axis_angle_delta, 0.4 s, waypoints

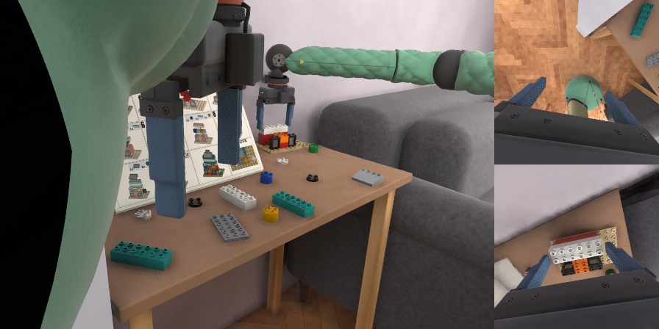R 927 -355 813, 4 -1 -100, -30 -96 0, 103. L 407 434 995, 0 0 -100, 41 -91 0, 110. Base. Camera 177 645 1113, 62 -71 -34, -75 -66 3

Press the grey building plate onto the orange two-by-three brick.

right position: -4.9 2.7 2.9; rotation: 0.10 0.00 1.00 3.9; gripper: 11.0
left position: 0.0 0.0 0.0
base: 0.0 0.0 0.0
